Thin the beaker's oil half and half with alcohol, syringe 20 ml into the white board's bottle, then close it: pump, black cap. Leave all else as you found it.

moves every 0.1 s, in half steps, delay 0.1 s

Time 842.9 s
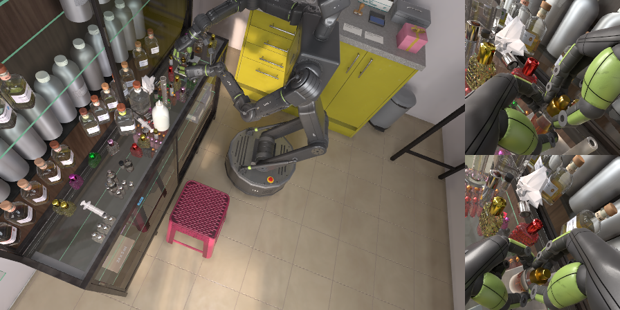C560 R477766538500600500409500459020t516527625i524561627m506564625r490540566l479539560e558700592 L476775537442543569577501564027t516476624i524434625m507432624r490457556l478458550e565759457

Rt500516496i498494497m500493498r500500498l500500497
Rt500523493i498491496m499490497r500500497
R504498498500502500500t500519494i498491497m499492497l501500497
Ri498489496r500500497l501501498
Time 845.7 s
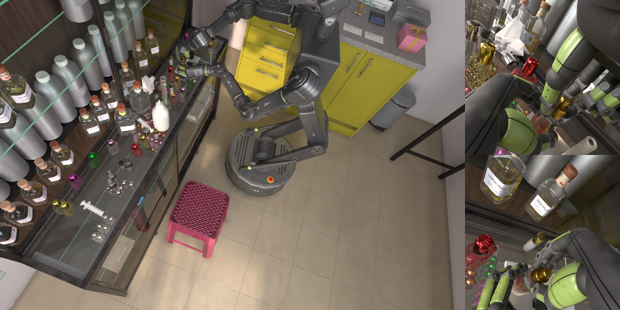C560 R477766538499600500428499570015t514531624i525560626m506562624r490543556l478542550e550702572 L476775537442543569577501564027t515476624i525434625m506432625r490457556l478458550e565759457

R504500498499520498500
R504500498500518500500i496486494
R504500498500516500500
R504500498499516498500 Li498512496m499515494
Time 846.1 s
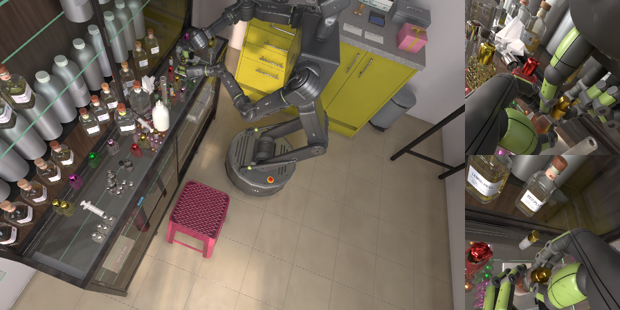C560 R477766538499600500440499580015t515531624i524561625m506562624r490543556l478542550e549702568 L476775537442543569577501564027t515475624i525434625m506432625r490457556l478458550e565759457

R504498498499518498500
R504498498499518498500
R504500498500516500500
R504500498500518500500
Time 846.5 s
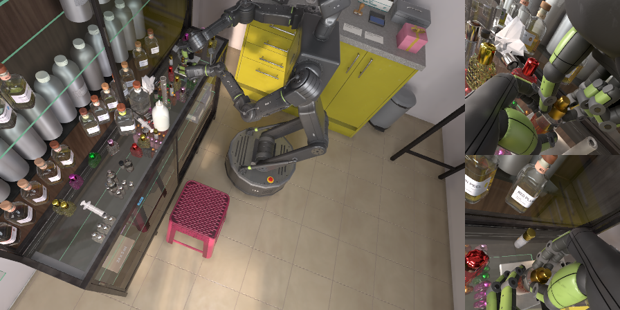C560 R477766538500600500449500586015t515531624i524561625m506562624r490543556l478542550e548703564 L476775537442543569577501564027t515476624i524434625m506432625r490457556l478458550e565759457

R504500498499528498500
R502498499500498500500 L502498499500500500500
hold
hold
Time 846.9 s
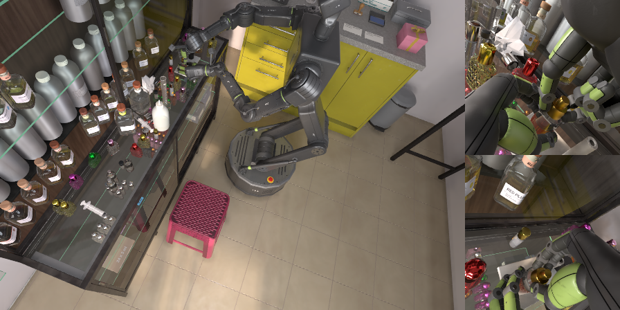C560 R477766538500600501453499588015t515531624i523560625m506561624r490543556l478542550e548704563 L476775537442543569577501564027t515476624i524434625m506432625r490457556l478458550e565759457

hold
hold
Rt505519494i498489496m500493497
R503498501497498499500t502507498i499496499m500497499 Lt504470489i498513496m499516493
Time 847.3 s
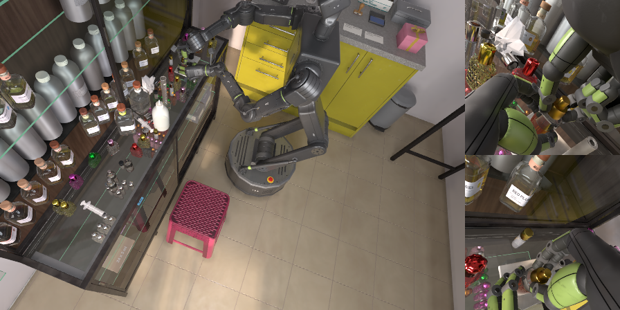C560 R477766538500600501452499588015t515531624i523561625m506561624r490543556l478542550e548704563 L476775537442543569577501564027t515475624i524434625m506432625r490457556l478458550e565759457

R504498503t500499500i500501500m500501500
R502498504498496501500t500497500i500503500m500503500
R502498504500474500500t500496500i500505500m500505500
R501498502500448500500
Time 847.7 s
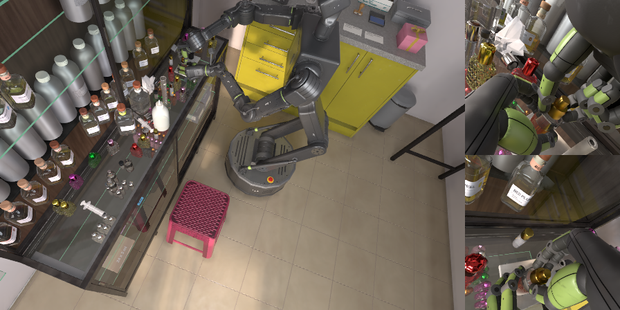C560 R477766538500600500445500583022t515527624i523563625m506564624r490543556l478542550e549703566 L476775537442543569577501564027t516475624i524434625m506432625r490457556l478458550e565759457

R501498502500430500500e518488571
R501498502500422500500t500506500i500495500m500498501r500497510l501497509
R503496501501424502500i500495500
R502498499501436502500i500495500
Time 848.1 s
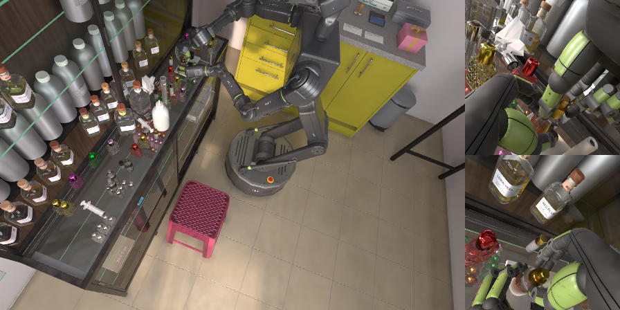C560 R477766539500600500412500548023t515527625i523563626m506565625r490541560l479540554e553702581 L476775537442543569577501564027t516475624i524434625m506432625r490457556l478458550e565759457

R502498499500462500500t499500500i500499500m500496501
Rt499500499m500496500
Rm500495500
R502500499t500510498i500495499m500498499 Lt502469489i498514496
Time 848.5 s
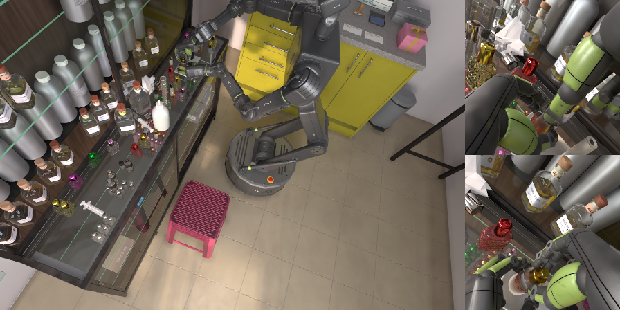C560 R477766539500600500403500526021t516527625i524562626m506562626r490540566l479539559e555701585 L476775537442543569577501564027t516475624i524434625m506432625r490457556l478458550e565759457

R502500499500502500500t500511498m500498498r500501499l500501499
Rm500498498r500501498l500501498
Rt500510498i499495498m500496498
R502500499500502500500t500511498i498493498r500500498l500500498
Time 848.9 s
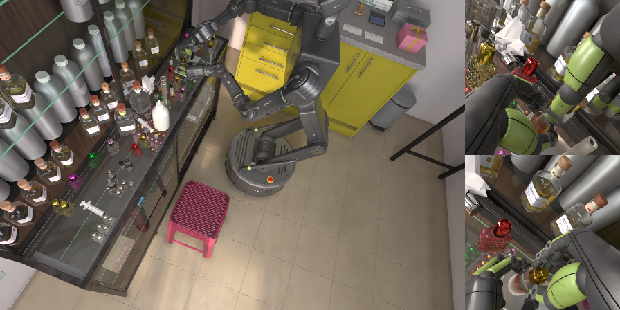C560 R477766539500600500404500527017t515529624i524562626m506561624r490541564l479540558e555702585 L476775537442543569577501564027t516475624i524434625m506432625r490457556l478458550e565759457

Rt501512497i498492497r500500498l500500498
R502498499t501513496m500497499r500500498
Rt502515496i499491497r500501498
Re496494495
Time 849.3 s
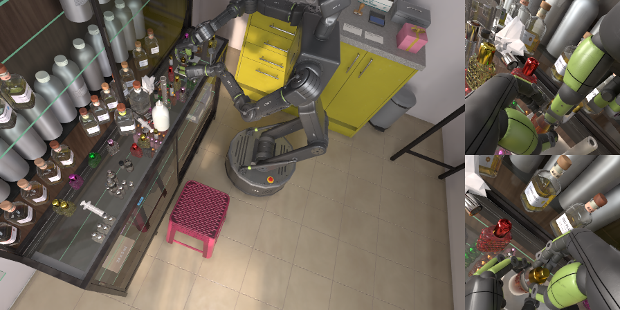C560 R477766539500600500404500528016t515529624i524562626m506560624r490541562l478540556e555702585 L476775537442543569577501564027t516475624i524434625m506432625r490457556l478458550e565759457

Rt502516496i498490497m500496499l501501499
Rt502517495i498489497r500500499
Rt502518494i498489496m500495498r500500498l500501498
Rt502519494i498488496 Lt501469489
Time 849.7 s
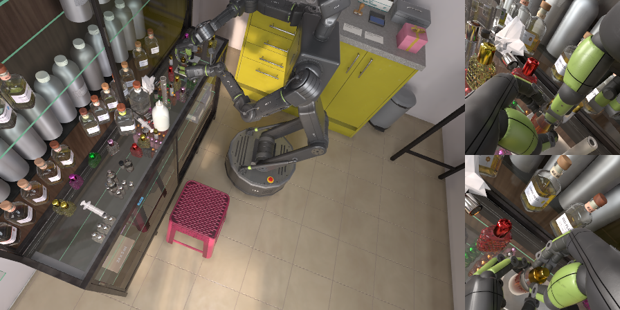C560 R477766539500600500404500528016t515530625i524562626m506560624r490541561l479541555e554701585 L476775537442543569577501564027t516475624i524434625m506432625r490457556l478458550e565759457

R502500499500502500500t502520493m500494497l500500499
R502498499500510500500t503521493i498487496
R502498499500516500500t503523492i498486495m500494497r500501499l501500499
R502498499501520502500
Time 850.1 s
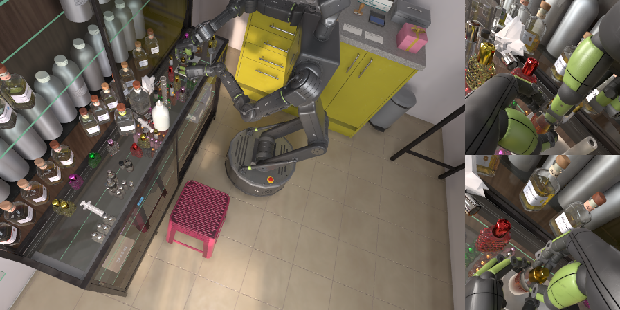C560 R477766539500600500405501532015t515530624i524561626m506559624r490541559l478541554e554701583 L476775537442543569577501564027t516475624i524434625m506432625r490457556l478458550e565759457

R501498497501524502500t504524491i497485494m499492497r500501499l500500499
R501498497500526500500t505525491r500500499
R502498499500528500500t507526490m499491496
R502498499500528500500t508527489i496485494r500500499l500501499
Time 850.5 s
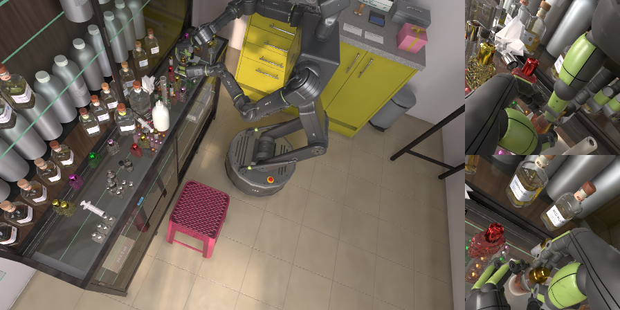C560 R477766539500600500414500551014t512531624i525560625m506560624r490542558l478541553e552702579 L476775537442543569577501564027t515475624i524434625m506432625r490457556l478458550e565759457

R502498499500528500500t509528489i496484494m500490495
R502500499500528500500t510529488m500489495r500501499
R502500499500526500500t511530487i497483493
R502500499500518500500
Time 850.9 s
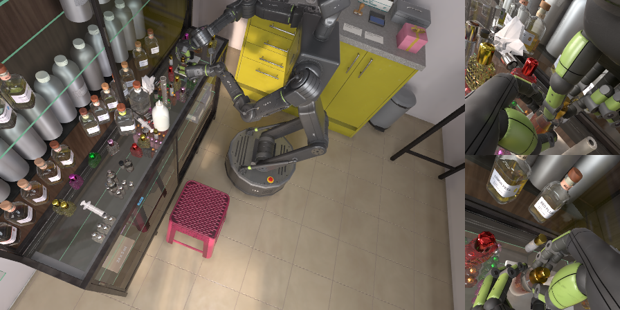C560 R477766539500600500425500566014t511531624i524560625m507560624r490543557l478542552e551703574 L476775537442543570577501564027t515475624i524434626m506431625r490457556l478458550e565759457

R502498499500494500500t513530487i496483493m499488494r499500499l500500499 L502498499500500500500
hold
Lt502471490i497516495
hold
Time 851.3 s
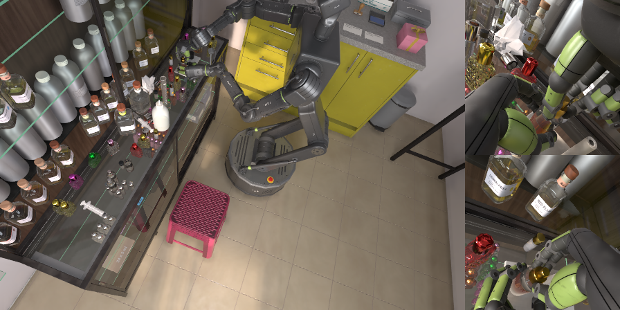C560 R477766539499600500424500565014t512531624i525561625m507560624r490543556l478542551e551703575 L476775537443543570578501563027t515475624i524433626m506431625r490457556l478458550e565759457

Rt513530487
R502498499500504500500
R502498499500514500500
R502498499500520500500
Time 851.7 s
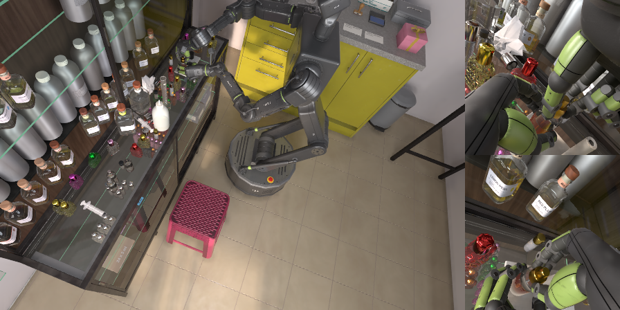C560 R477766539499600500426500567015t514531624i525561625m507560624r489543556l478542551e551703574 L476775537443543570578501563027t515475624i523433626m506431625r490457556l478458550e565759457

R502498499500514500500
Rt512531487i496482493
hold
hold
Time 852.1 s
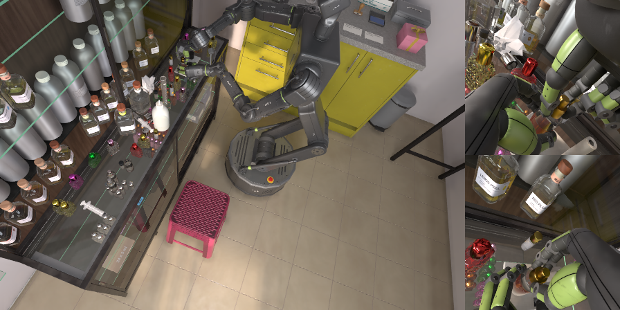C560 R477766538499600499431500572015t514531624i525560625m507560624r489543556l478542551e550704572 L476775537443543570578501563027t514474624i523433626m506431625r490457556l478458550e565759456

R501498502500488500500t509521493i497488496m499491497
R501498502500478500500t502505499i499497499m500498499
R503498501500484500500t500499500i500502500m500502500
R502498499500494500500t500497500i500504500m500504500
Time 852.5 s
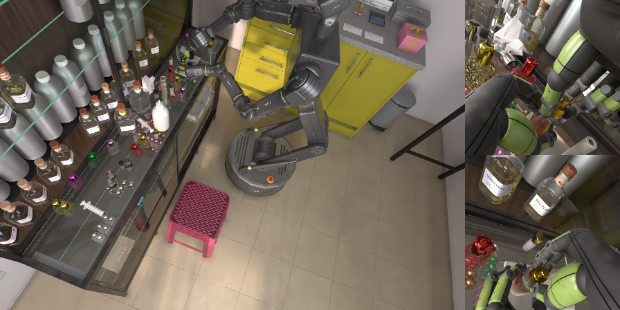C560 R477766539499600499424500564017t514529624i525561626m507561624r489543556l478542551e551703575 L476775537443543570578501563027t514475624i523433626m506431625r490457556l478458550e565759457

Rt501495499i500508499m500507500r500500501l500500501
Rt501484499i499518499m500517500r500500502l501498503
R501496497t502484499i499515500m500514501r500498506l501497504
Rt501490500i499509500r500499504l501499503
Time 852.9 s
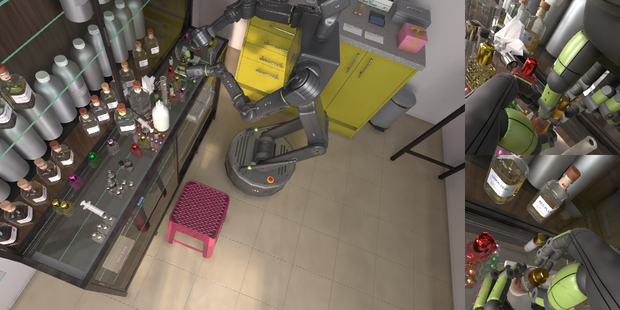C560 R477765539499600499423500564045t514516624i525577625m507575625r490542559l478540554e551703575 L476775537443543570577501563027t515475624i523434626m506431625r490457556l478458550e565759457

R502492499t500499501l500500502
R502486499t500502501m500501500r501498503l501500502
R502476499r501498504l500500502
R502468499t500501500
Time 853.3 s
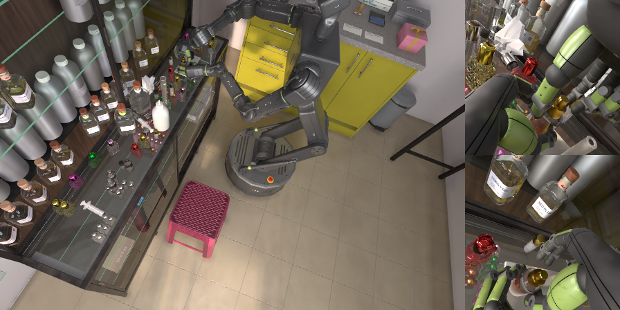C560 R477763539499600499423500564049t515514625i524578625m507578625r490539563l478539556e551702576 L476775537442543570577501563027t515475624i523434626m506431625r490457556l478458550e565759457

R502466499r500500502l500500502e499476503
R502466499r499501502l501499503
R502474499
R503484501r500501501
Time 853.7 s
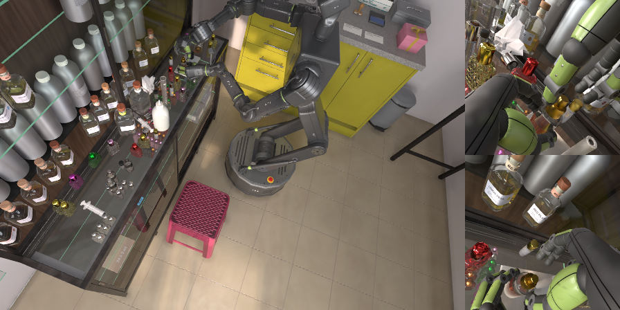C560 R477757539499600499423500564048t515515624i524578625m507578625r490540566l479539559e551698576 L476775537442543570577501563027t515475624i523434626m506431625r490457556l478458550e565759457

R504494509500496500500
R508500521502488499500
R514508540502480499500
R518512553500472500500
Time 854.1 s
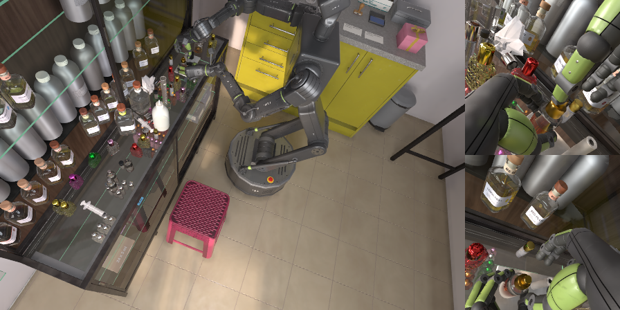C560 R478756542500600500419500559048t515515624i524578625m507578625r490540566l479539560e553698583 L476775537442543570577501563027t515475624i523434626m506431625r490457556l478458550e565759457

R516514554500468500500
R513510547500466500500
R510506535500464500500
R510504526500464500500e528496542
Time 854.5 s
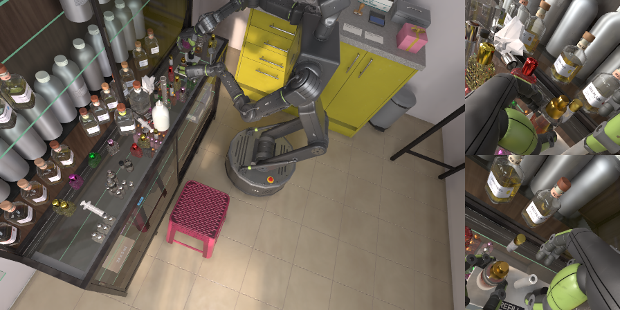C560 R481759553500600500407500538048t515515624i524578625m507578625r490540566l479539560e561699596 L476775537442543569577501564027t515475624i523434626m506431625r490457556l478458550e565759457

R508504523500464500500
R508504523500464500500
R508504523500466500500
R508504523500466500500
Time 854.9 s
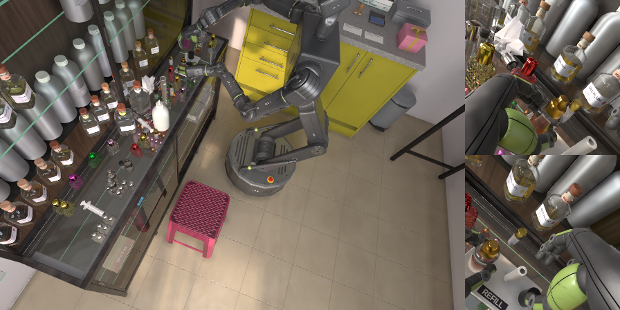C560 R482761559500600500401500511048t515515624i524578625m507578625r490540566l479539560e567699604 L476775537442543570577501563027t515475624i523434626m506431625r490457556l478458550e565759457

R508504521500466500500
R507502519501470502500
R504500514501478502500
R504500509500486500500
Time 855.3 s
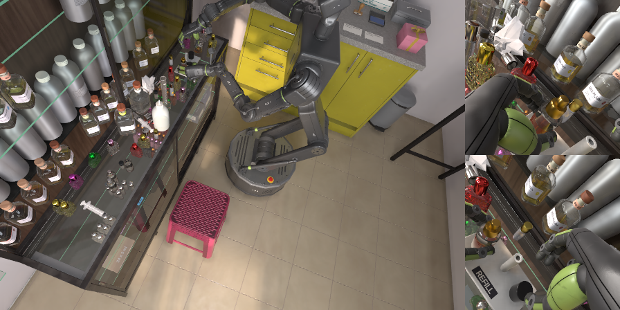C560 R484762563500600500401500488048t515515624i524578625m507578625r490540566l479539560e571699608 L476775537442543569577501563027t515475624i523434626m506431625r490457556l478458550e565759457

hold
hold
hold
R504504498
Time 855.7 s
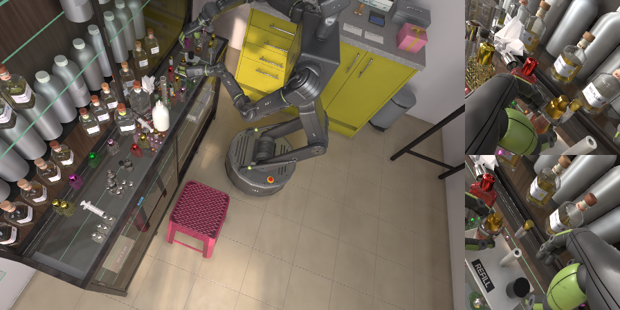C560 R484762564500600500401500483048t515515624i524578625m507578625r490540566l479539560e571699608 L476775537442543570577501563027t515475624i523434626m506431625r490457556l478458550e565759457

R506514499
R509526500e496506497
R512536501
R511538499500498500500
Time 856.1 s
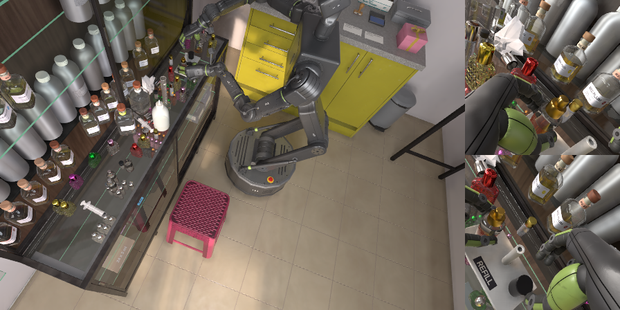C560 R485768565500600500401500483048t515515624i524578625m507578625r490540566l479539560e571701609 L476775537442543569577501564027t515475624i523434626m506431625r490457556l478458550e565759457

R509538500
R504534500
R504528498
R501516497
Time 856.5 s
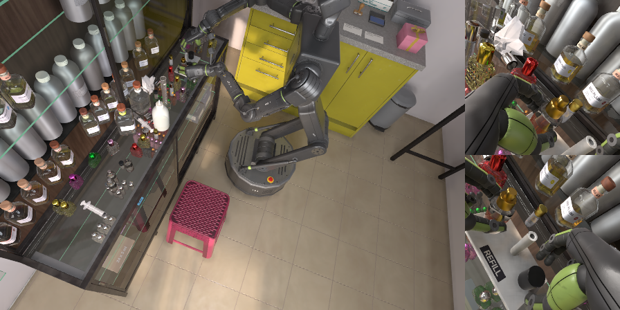C560 R486775565500600499402500483048t515515624i524578625m507578625r490540566l479539560e572705608 L476775537442543569577501564027t515475624i523434626m506431625r490457556l478458550e565759457

R501510497
hold
hold
Rt500505500i500495500m500495500
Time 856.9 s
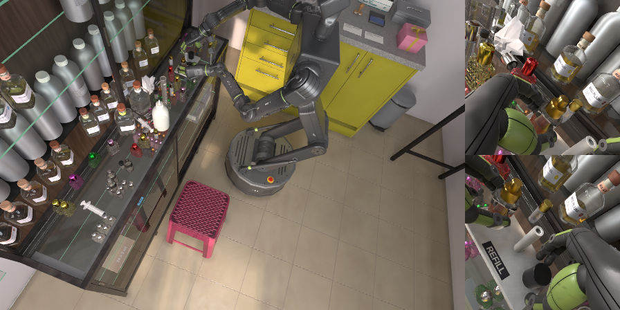C560 R486777565500600499402500483048t515515624i524578625m507578625r490540566l479539560e572706608 L476775537442543569577501563027t515475624i523434626m506431625r490457556l478458550e565759457

hold
Rt500505500
Rt500505500i500496500m500495500
Rt500504500i500496500m500495500
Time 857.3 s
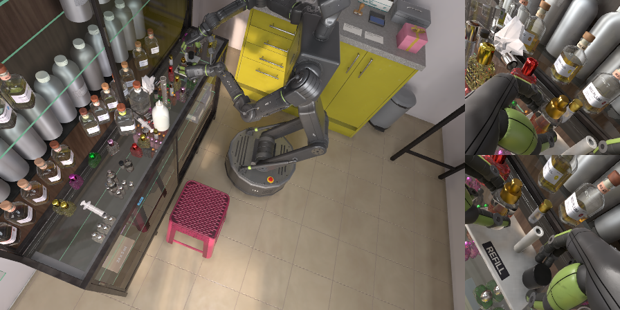C560 R486777565500600500402500483039t515520624i524573625m507573625r490540566l479539560e572706608 L476775537442543569577501563027t515475624i523434626m506431625r490457556l478458550e565759457

Rt500504500i500496500
Rt500504500i500496500m500495500
Rt500505500i500496500m500495500
Rt500505500i500496500
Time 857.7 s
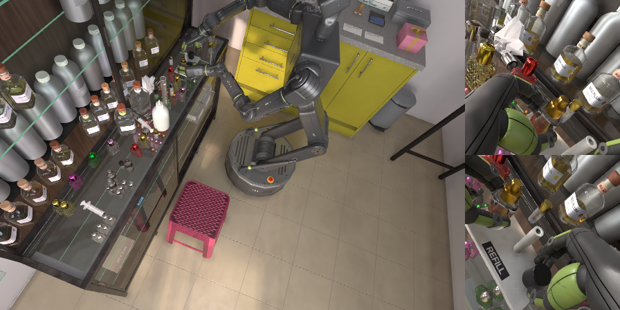C560 R486777565500600500402500483029t515524625i524568625m507568625r490540566l479539560e572706608 L476775537442543569577501563027t515475624i523434626m506431625r490457556l478458550e565759457

Rt500500499i500496500m500501500
Rt500506499i499499500m500498499r500500499
Rt501515496i499495498m499493497r500500497l500501498
Rt502522494i498493498m499490497l501500497
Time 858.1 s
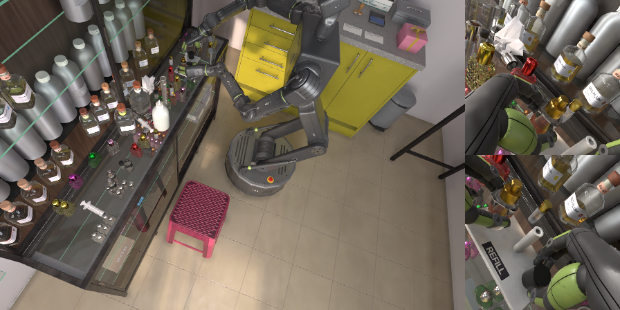C560 R486777565500600500402500483027t515525624i524567625m507567625r490540566l479539560e572706608 L476775537442543569577501563027t515475624i523434626m506431625r490457556l478458550e565759457

Rt501517495i499493498m499492497r500500497
Rt501516496i499492498r500500497l501500497
Ri499491498m500492497
Rt501516496m500491497r500500497l500500497
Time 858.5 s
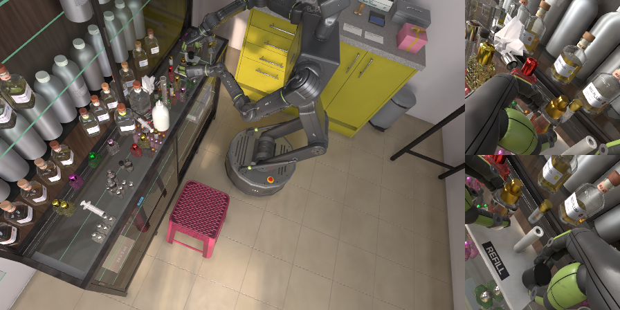C560 R486777565500600500402500483025t515527624i524567625m506566625r490540562l479539556e572706608 L476775537442543569577501563027t515475624i523434626m506431625r490457556l478458550e565759457

R502488499t501517495r500500497l500500498
R502476499t501518495l500500498
R501460497r499501497l500501498
R498446496t501519495
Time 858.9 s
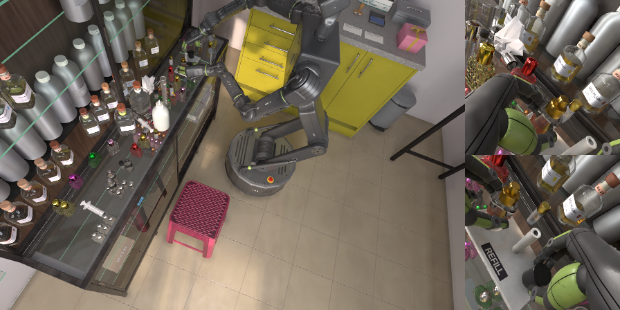C560 R486774565500600500402500483025t515527624i524567625m506566625r491540559l479539553e572704609 L476775537442543569577501563027t515475624i523434626m506431625r490457556l478458550e565759457

R489432492i499490497
R484428485t501519494m500491496r500501499l500501499e484466490
R482438466t501520494m500490496e478468482
R483452449r500501499l500501499e471478471
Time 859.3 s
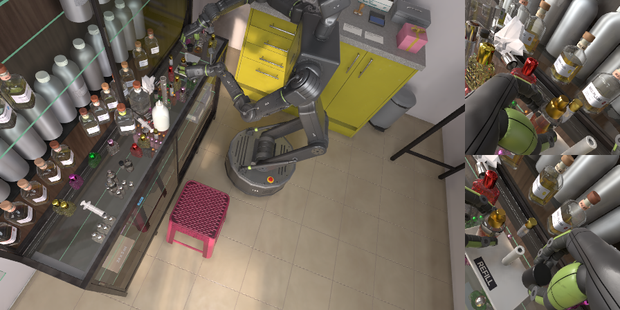C560 R483760563500600500402500483025t515527624i524567625m506566625r490541557l478541552e569697607 L476775537442543569577501563027t515475624i523434626m506431625r490457556l478458550e565759457

R483468431r500501499l500501499e461488459
R481476423t501521493
R486484423t501522493i498490497r500501499
R486480432i498489497m500490496
